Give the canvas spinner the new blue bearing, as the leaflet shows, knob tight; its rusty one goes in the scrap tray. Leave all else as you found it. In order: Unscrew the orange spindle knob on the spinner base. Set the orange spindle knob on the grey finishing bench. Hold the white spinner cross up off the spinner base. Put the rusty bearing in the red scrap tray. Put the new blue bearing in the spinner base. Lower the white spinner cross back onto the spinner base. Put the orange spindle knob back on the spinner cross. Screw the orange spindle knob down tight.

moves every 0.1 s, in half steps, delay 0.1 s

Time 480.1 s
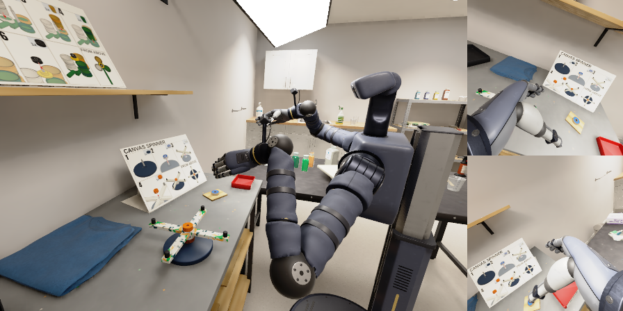C517 R532536518415549481474493596096t515488623i521606624m504606625r487607622l472604602e620551562 L495563430485559579598498520096t515512623i521394624m504394625r487393622l472396602e528592340

hold
R500494500 L500494500
R500482500e500482500 L500482500e500482500
R500466500e500466500 L500466500e502466500
R502452500e500454500 L502452500e500454500
R502446500e498450498 L502446500e494446501
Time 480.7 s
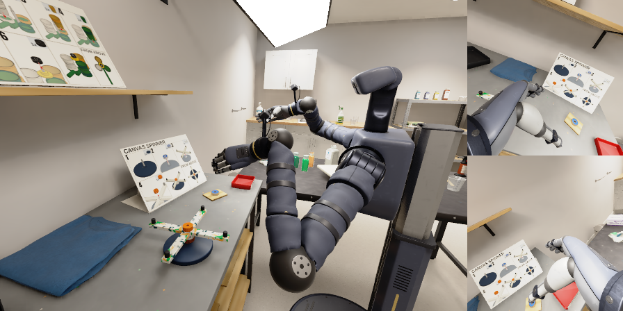C517 R532529518415549481474493596096t515488623i521606624m504606625r487607622l472604602e620544562 L495556430485559579598498520096t515512623i521394624m504394625r487393622l472396602e527586340

R500450500e498454498 L500450500e496450500
R500456500e500456500 L498456500e498456500
R500460500e500460500 L500460500e500460500
R500466500e502464500 L502466500e504466500
R500482500e502474502 L502480500e508480499
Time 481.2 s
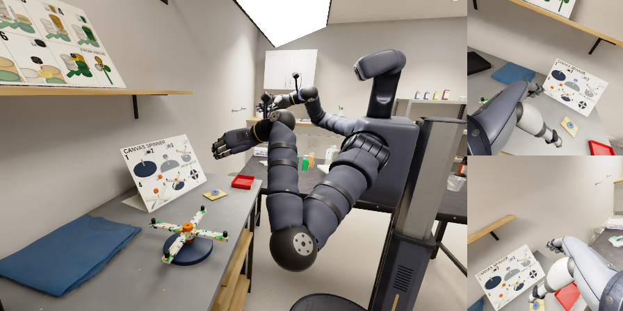C517 R532517518415549481474493596096t515488623i521606624m504606625r487607622l472604602e620533562 L495544430485559579598498520096t515512623i521394624m504394625r487393622l472396602e527574340

hold
R500500500
hold
hold
hold
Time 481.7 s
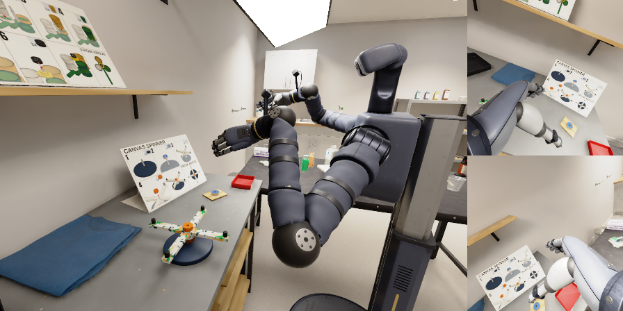C517 R532517518415549481474493596096t515488623i521606624m504606625r487607622l472604602e620531562 L495544430485559579598498520096t515512623i521394624m504394625r487393622l472396602e528573340

B500500503
B501500511
B501500522
R498500498 L498500498 B502500533
R498500496 L498500496 B503500543
B503500552
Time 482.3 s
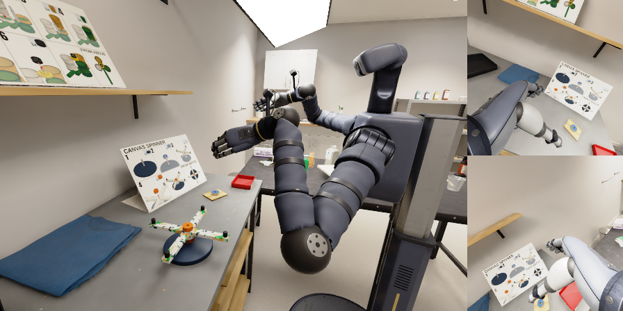C517 R523517509417549473466493594096t515488623i521606624m504606625r487607622l472604602e607531561 L495544418478559578596498529096t515512623i521394624m504394625r487393622l472396602e535573332

R498500498 L500500498 B503500561
B504500567
L502500498 B505500573
L500500498 B505500577
R500500498 B504500580
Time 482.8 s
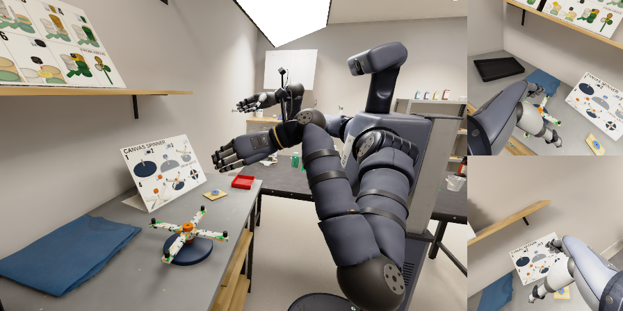C517 R506517484425549455445493584096t515488623i521606624m504606625r487607622l472604602e572531551 L498544389461559571587498550096t515512623i521394624m504394625r487393622l472396602e561573312

B504500580
B505500580
B505500578
B505500574
B504500569
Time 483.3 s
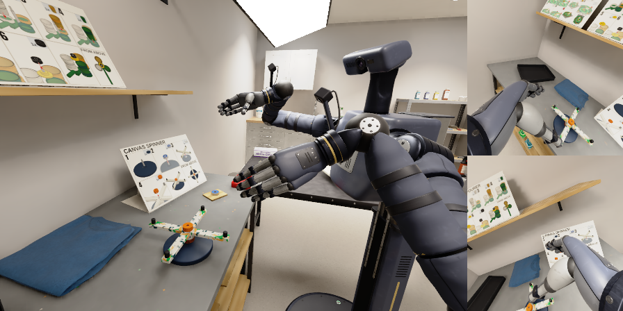C517 R491517443443549434422493562096t515488623i521606624m504606625r487607622l472604602e536531530 L515544350441559555567498575096t515512623i521394624m504394625r487393622l472396602e595573298

B504500563
R502498502 B503500555
L500500502 B503500546
B502500536
R498500504 B502500525
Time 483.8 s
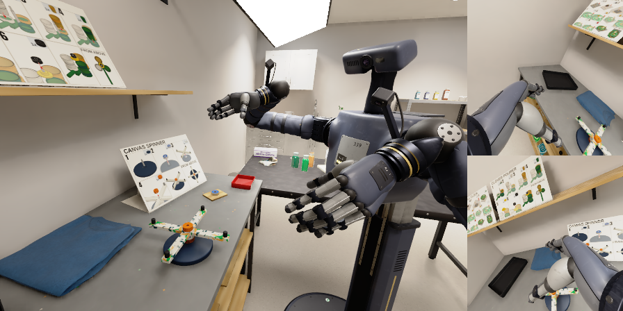C517 R490517416457549424411493546096t515488623i521606624m504606625r487607622l472604602e516531511 L530544330431559542551498586096t515512623i521394624m504394625r487393622l472396602e619573295

B501500514
R500500504 L498498504
hold
L500500502
hold
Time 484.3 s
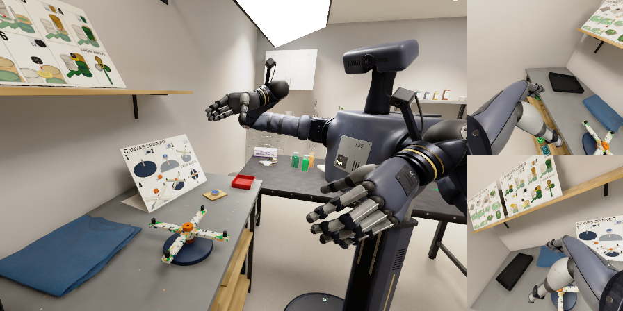C517 R489517413459549423410493543096t515488623i521606624m504606625r487607622l472604602e514531509 L532544328430559540549498587096t515512623i521394624m504394625r487393622l472396602e622573294

R500500500
hold
hold
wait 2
Ri501500500m501500500r500484501l500495502
Ri502500500r500456492l502471507
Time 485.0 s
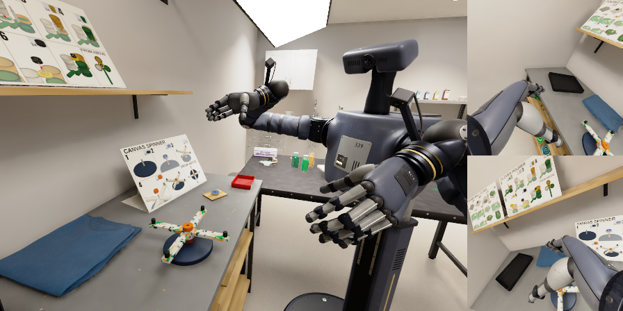C517 R489517414459549423410493543096t515488623i521606624m504606625r487603622l472603603e514531509 L532544328430559541549498587096t515512623i521394624m504394625r487393622l472396602e622573294

Ri502500500m502500500r502438465l506442491
Rr503453448l507442463
Rr502479458l505468455
Rl501493470
Rl500500490
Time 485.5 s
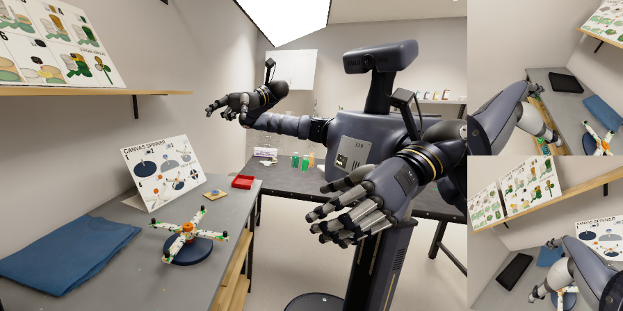C517 R489517414459549423410493543096t515488623i523606624m506606625r490540571l479538568e514531509 L532544328430559541549498587096t515512623i521394624m504394625r487393622l472396602e622573294

Rr500500498l501500498
Rr500500498l501500498 Li499500500m500504500
Rr500500498 Li498500500m500524497r500516501l500505502
Rr500500498l500500498 Li496500500m501550480r500543492l502529507
Rl500500498 Li495500500m502555456r502562465l506558491
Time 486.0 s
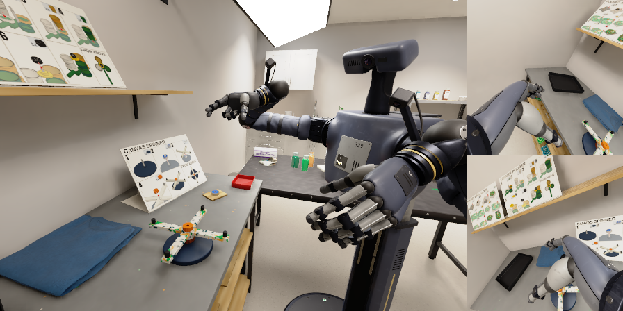C517 R489517414459549423410493543096t515488623i523606624m506606625r490539567l479539562e514531509 L532544328430559541549498587089t515512623i519394624m504421621r487413622l472405606e622573294

Rr500501499 Lm502534457r503548448l507558463
Rr500501499 Lm501512474l505532455
Rl500500499 Lr501503480l501507470
Lm500501495r500500495l500500490
Rt500502501i500496501m500498500 Lt500498501i500502501r500499496l500500494
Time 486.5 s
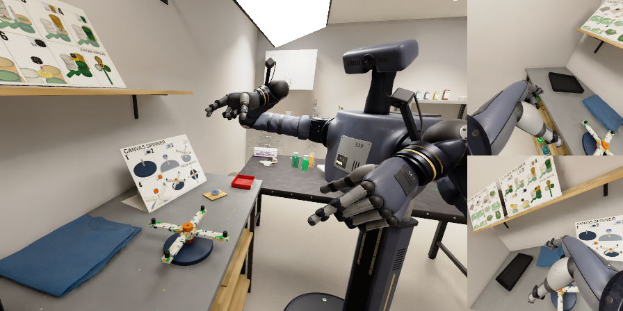C517 R489517414459549423410493543096t515488623i523605624m506606625r490540566l479539560e514531509 L532544328430559541549498587071t515512623i515396624m506456576r490460569l479462563e622573294

R492510505502500498500t500510501i500486501m500489500 L490504499498502498500t500490501i500511501
R485522509506498497500t500511501i501486501m500488500 L476510496498504496500t500488501i500512501l500499497
R469542517509498493500t500514501i501489500m500488500 L452520498494508495500t500487501i500512500r500500499
R454564524513498491500t500512500i500489500m500488500 L428532500491514491500i500510500
R446578527517496488500t500512500i500489500m500488500 L416542509489516489500i500504500
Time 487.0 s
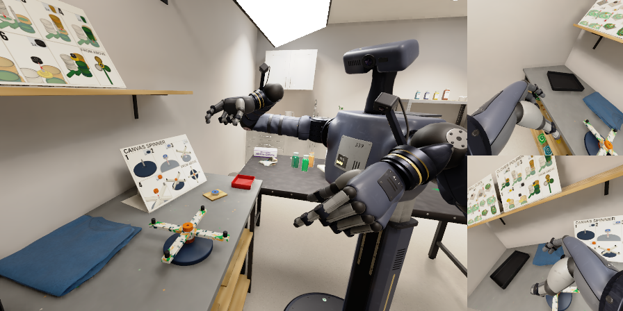C517 R482528418463557427409495541066t515506625i524585626m506588625r490540566l479539560e516536514 L521549328437565543555499583046t515496626i515414626m506456575r490460566l478461559e617572294

R446586527519496486500t500507500i500501500m500493500e517530535 L417548519489516489500t500497498i500504500
R450588524517496486500t500509500i500497500m500496500r500500499l500500499e516526527 L424554531487518489500t500498500i500501500
R456586524517496488500t499500500i500498500r501500500l501500500e514526521 L431560540487518489500t500489500i500515499m500500498r500500498l500500499
R460588522517496488500t500503500m500496500r500500501e511526515 L442562549487518489500t500496500i500501500m500500499r499500500l501500500
R462596519519496488500t500505499r500500501e509524513 L451568554487518489500r500500501
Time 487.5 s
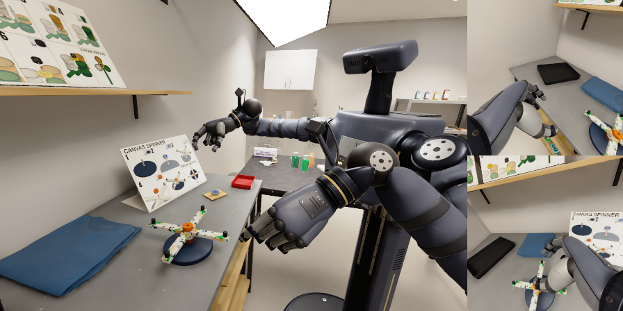C517 R470552424474573436407499537053t515513625i524581626m506581625r490540566l479539560e520544520 L502565337452576544569501573036t515489625i515421626m506456573r490460565l479461559e600576299

R465598517519496488500t501520497i499492499m500490498r499500498l500501498 L459570556487516489500t500500499i500494500m500500501r500500501l500500501
R469602515519496488500t500502500i500498500m500498500r500500499l500501500 L469576557489516487500t500500499i500498500
R471598513517496488500t500495501m500501500 L477574558489516489500
R475594510517496488500r500500501l500500501 L483572556489516489500t500501500
R483574508513496491500t500495500i500502500m500502500e497514490 L490558543491514491500
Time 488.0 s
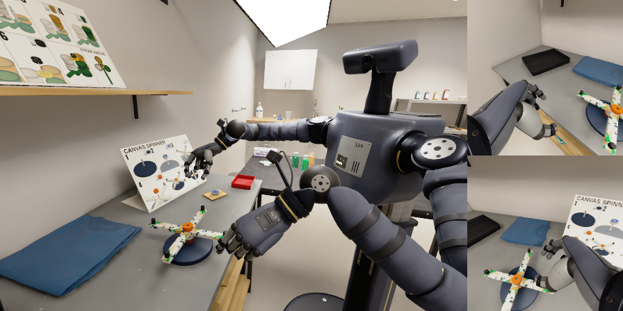C517 R463577428484584448406503534047t515516625i524578626m506578625r490540565l479540559e521551520 L496584351466585541578500562038t515490624i515417626m506456574r490460566l478461560e591583307

R490550505509498493500 L496538528494508495500
R496524502506500497500 L501518514498504498500
L502506504
hold
R500500500
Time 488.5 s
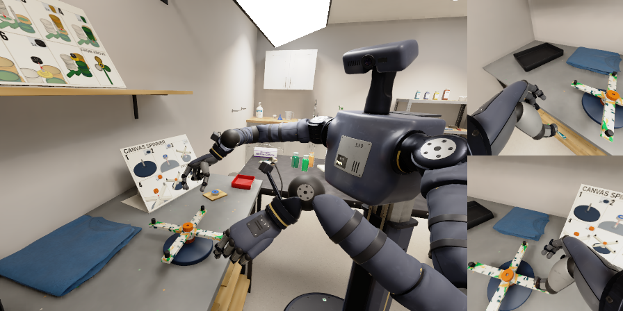C517 R461584429487587452406504533050t515515624i524580626m506579625r490540566l479539559e520552519 L495589355470586541581500559039t515490624i515417626m506456574r490460566l478461560e590584309

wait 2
R501500494502504498500
R501500488504508496500
R498502478507514493500
R497504470511520491500
R497506464515524489500
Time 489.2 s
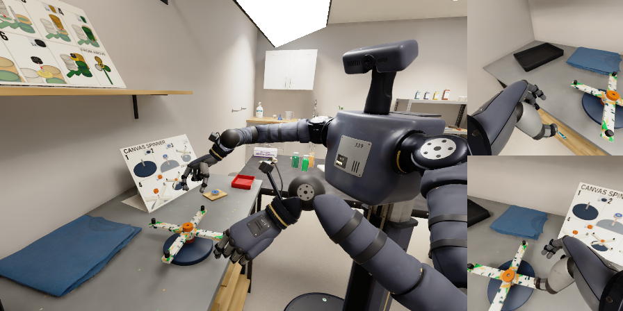C517 R461585425487590457410507542050t515515624i524580626m506579625r490540566l479539559e516552510 L495589355470586541581500559039t515490624i515417626m506456574r490460566l478461560e590584309

R497506462517528488500 L500500500
R499506460517528488500
R499506460517528488500
R497508462515526489500
R497508464515526489500
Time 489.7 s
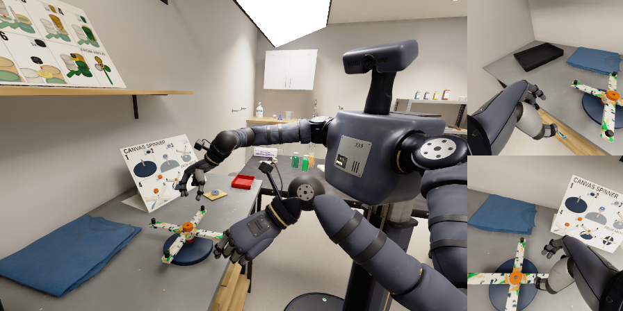C517 R460587416488596473423508563050t515515624i524580626m506579625r490540566l479539559e509550487 L495589355470586541581500559039t515490624i515417626m506456574r490460566l478461560e590584309

R497510464515526489500e492486412
R497510462515528489500e498484410
R497512464517528488500e504480409
R499514464517526488500e508474403
R497514466515526491500e514472404
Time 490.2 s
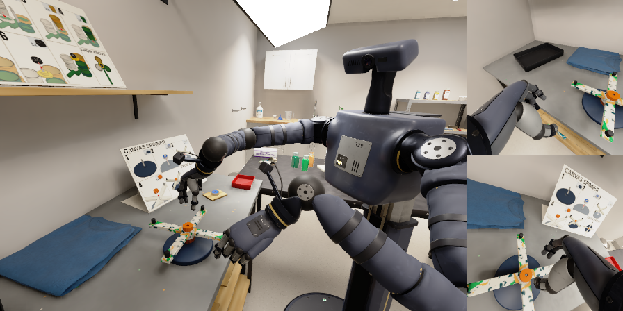C517 R460590407494599490442505581050t515515624i524580626m506579625r490540566l479539559e509545462 L495589355470586541581500559039t515490624i515417626m506456574r490460566l478461560e590584309

R497514470513524491500e520476408
R498510480509518493500
R499506488506510495500
R500504496
R498502500500502500500
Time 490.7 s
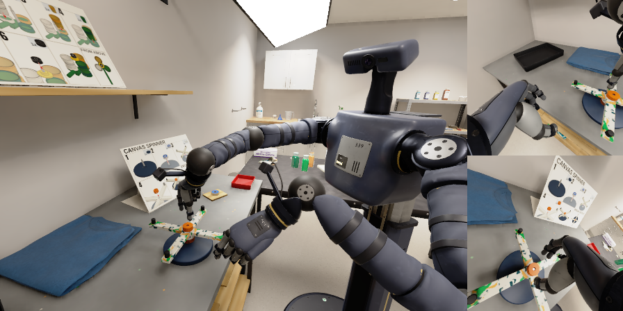C517 R460593401501600500456500590050t515515624i524580626m506579625r490540566l479539559e514542446 L495589355470586541581500559039t515490624i515417626m506456574r490460566l478461560e590584309

hold
R500500500
hold
hold
R500510502
R500520502502502500500
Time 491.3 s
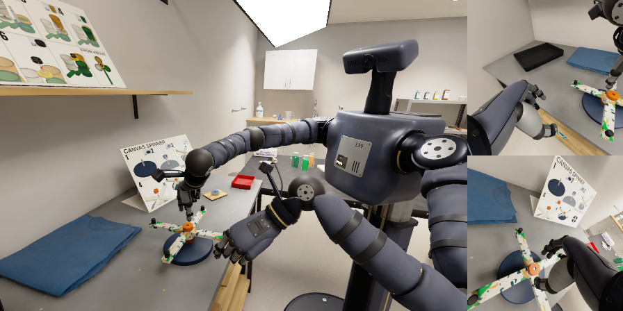C517 R459594401500600500457501590050t515515624i524580626m506579625r490540566l479539559e514543446 L495589355470586541581500559039t515490624i515417626m506456574r490460566l478461560e590584309

R500532502
R500538500500502500500
R502540500
R500536500500502502500
R500526500
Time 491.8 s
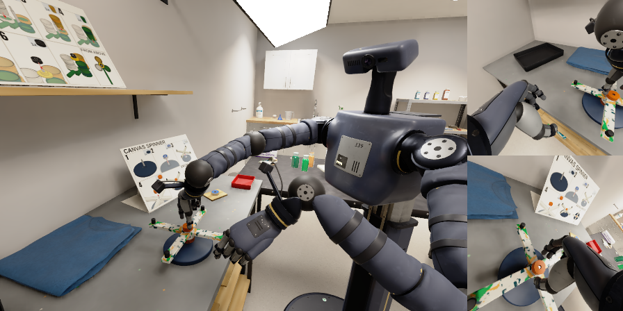C517 R459604401500600500458500591050t515515624i524580626m506579625r490540566l479539559e515548444 L495589355470586541581500559039t515490624i515417626m506456574r490460566l478461560e590584309

R500514500500502500500
R500504500
hold
hold
R500502502t500509500i500491500m500492500
Rt500513500i500488500m500488500
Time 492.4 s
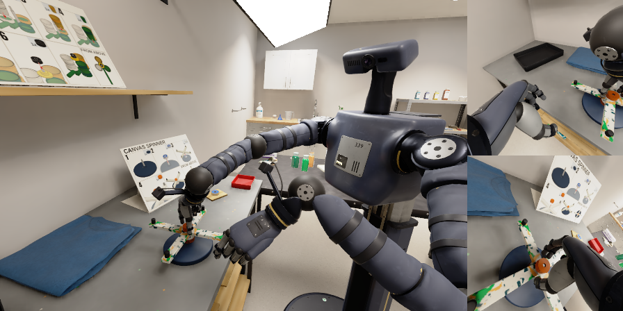C517 R459606401500600500459500591046t515516624i524578626m506577625r490540566l479539559e515549444 L495589355470586541581500559039t515490624i515417626m506456574r490460566l478461560e590584309

Rt500512500i500487500m500488500
R500500500t500510500i500494500m500490500
Rt500499500i500494500m500501500
Rt500506498i499495498m500496498
Rt502522492i498488496m500488495r500500498l500500498
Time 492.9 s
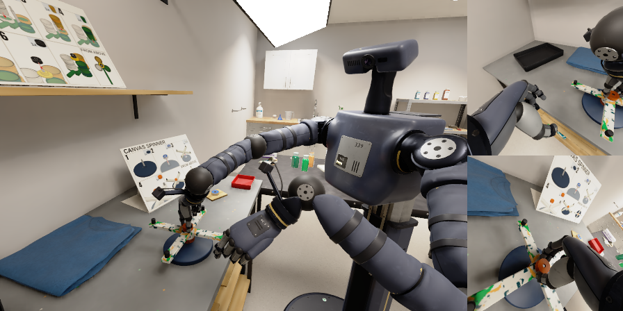C517 R459606402500600500459500591026t515526624i524566626m506568625r490540566l479539559e515549444 L495589355470586541581500559039t515490624i515417626m506456574r490460566l478461560e590584309

Rt504534486i498483494m499482493r500500497
Rt503527490i498486495m499486494l501500497
Ri498486495m500485494r500500497
Rr500500497l501501498
Rt502526490l501501498
Rt502526491i498486496r500500497l500500498
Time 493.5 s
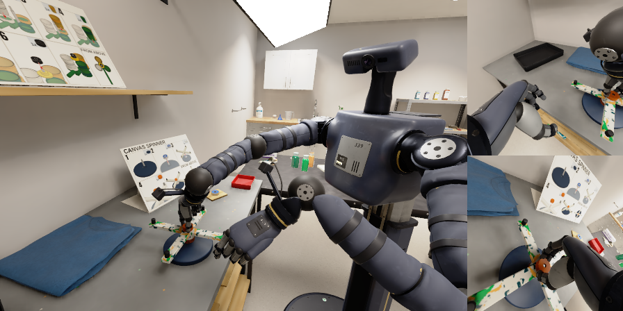C517 R459606401500600500459500591023t516528624i524565625m507568625r490540561l479540555e515549444 L495589355470586541581500559039t515490624i515417626m506456574r490460566l478461560e590584309

Rl500500498
hold
Rt501524491i498487496m499486495r500501498l500501498
hold
Rt501523492m499487495r500501498l500501498
Ri498488496r500501499
hold
R502500500500498500500r499501499
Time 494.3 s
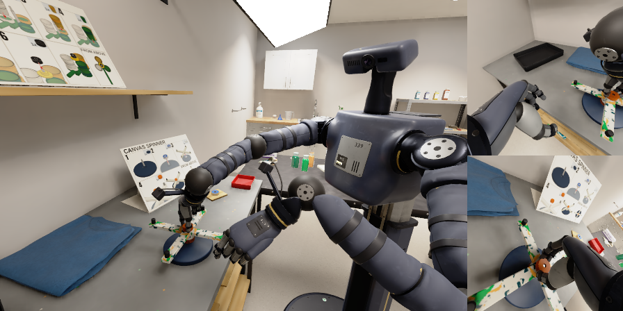C517 R459606401500600500459500591023t516528624i524565625m506568625r490541557l478541551e515549444 L495589355470586541581500559039t515490624i515417626m506456574r490460566l478461560e590584309

R502500500500488500500
R502500500500472500500t501524492i498486496m500486495r500502499
R502500500500440500500t501528489i498484495m500484494
R502500500498410500500t501534485i498481493m500482492r500501500e469488605
R500500500498392498500t498533486m500483493
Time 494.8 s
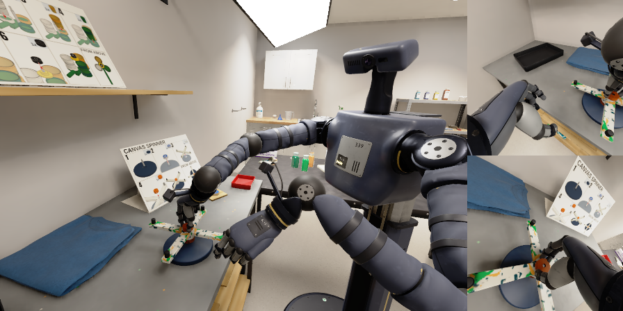C517 R460606402500600500426499567022t521528624i524566626m505566625r490543556l478541551e510549458 L496589355470586541581500559039t515490624i515417626m506456574r490460566l478461560e590584309

R500500498500386498500t495531488i498482494m500485494
R502500498500386500500t494524492i498487496m500489496e492484611
R502500502500388500500t496518494i498491497m500491496
R500500504500390500500t498513496i499494498m501493497
R500500504498392498500t499508498i499497499m501494498e506490570
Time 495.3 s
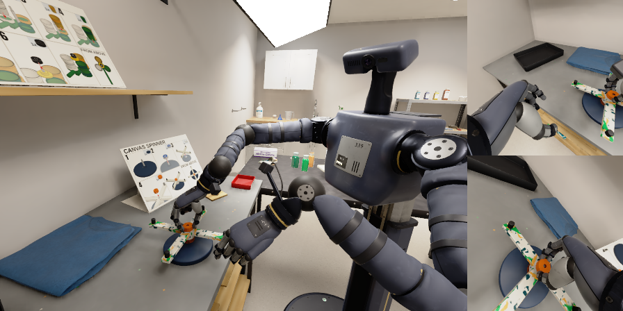C517 R460606401500600501405500470024t514527624i524564625m506568625r490543556l478541551e508546485 L496589355470586541581500559039t515490624i515417626m506456574r490460566l478461560e590584309

R498500504498404498500t499508498m500495498e506486550
R498500504498418500500t500511497i499495499m500493498
R496500504498426500500t500516495i499493498m500491497
R496500504498430500500t501520494i499491497m500489496
R494500505500430500500
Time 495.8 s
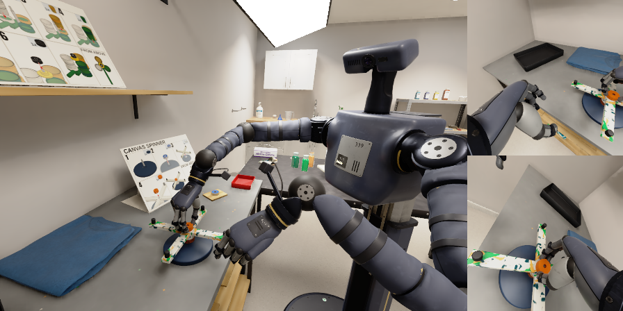C517 R461606402499600501459500409024t514527624i524564625m507568625r490543556l478541551e509546492 L496589355470586541581500559039t515490624i515417626m506456574r490460566l478461560e590584309

R494500503500430498500t501520494
R494498503500426498500t501521494e500540454
R492500503500416500500
R494500503498414498500t500515496i499494499m499493498
R496500500498436498500t499504499i499498500m500498500
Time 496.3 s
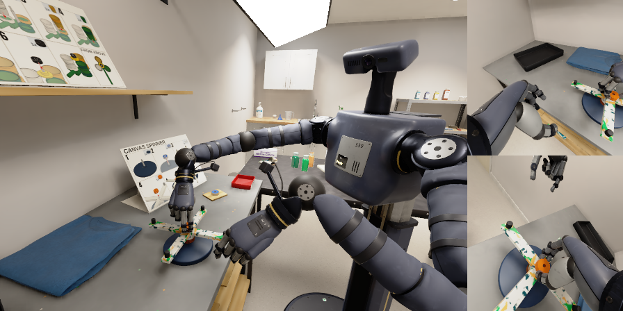C517 R460606402500600500530500404024t517527624i525565625m506568625r490543556l478541551e509554477 L496589355470586541581500559039t515490624i515417626m506456574r490460566l478461560e590584309

R496500498500470498500t498499500i500500499m500501500
R496500498502520500500t498497500i500501500m500502500
R498500500502562500500t497497500i500503500m500504500
R500500502500580500500t498496500i500505500m500505500
R502500502498582500500t499496500i499507500r500500503l501498503
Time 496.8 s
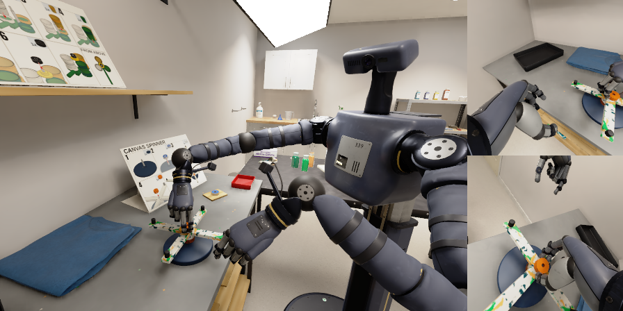C517 R460606402500600501500501400033t516523624i525569625m507571625r490543556l478541551e509554484 L495589355470586541581500559039t515490624i515417626m506456574r490460566l478461560e590584309

R502500498498580500500i499506500r500499504l501498506e503478554
R504500496498576498500i499503500m500501500r500496505
R502500498498576498500r500498505l500500502e502482522
R502500500500578500500i500499500r500500504l500500502
R500498500500580500500r500501503
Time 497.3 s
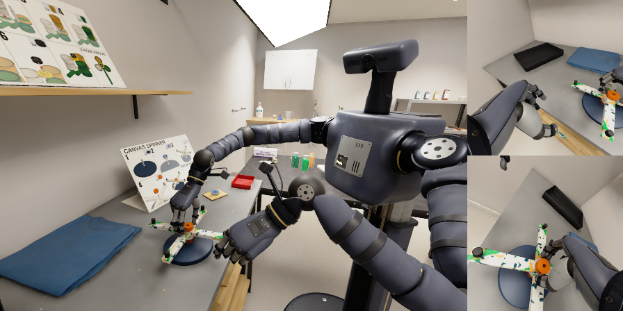C517 R460606402500600500434500425039t515520624i524574625m507574625r490540563l478540557e510549493 L495589355470586541581500559039t515490624i515417626m506456574r490460566l478461560e590584309

R500498498500582500500r500500502
R500500496500590500500r500500502l500500502
R500502496502598500500r500499501
R498500498502602500500r500500501
R498500498502604500500e500506408
